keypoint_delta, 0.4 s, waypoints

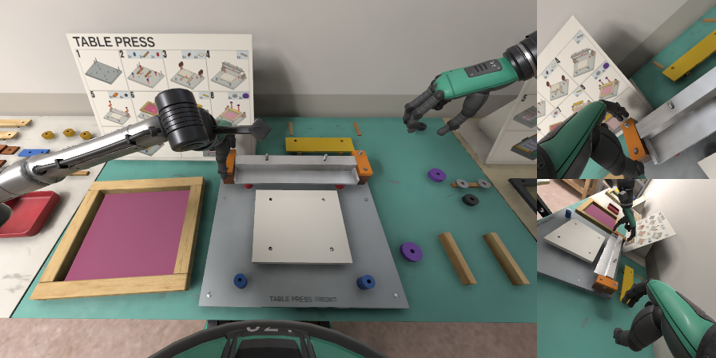R 343 283 334, 0 100 1, -96 0 27, 45, tips 15 17 124, 23 77 125, 6 77 125, -10 40 66, -22 39 60. L -102 363 317, -3 100 1, -2 1 -100, 82, tips 14 2 124, 24 -95 125, 7 -95 125, -10 -40 64, -22 -40 58. Base. Head 0 46. Camera 440, 0 82 57, 100 0 0

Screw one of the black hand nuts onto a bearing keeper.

R582538451491501494505500506t500500500i500500500m500500500r500500500l501500500 L445462505466498501534501497t500500500i500500500m500500500r500500502l501501501 B500500500
